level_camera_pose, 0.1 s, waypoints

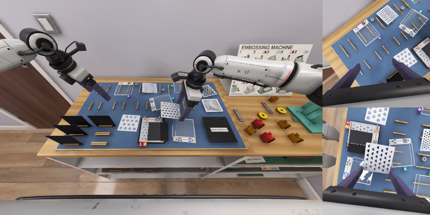R 97 430 342, -18 98 1, -1 -1 100, 99. L -314 366 398, 13 97 22, 87 0 -50, 120. Base. Head 0 50. Camera 1355, 0 77 64, 100 0 0
R524607336482598501499499600099 L422592350513597522587500450120 B500500500 E500500

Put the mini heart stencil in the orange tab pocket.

R521607334480598501499499600096 L422591350 E501500
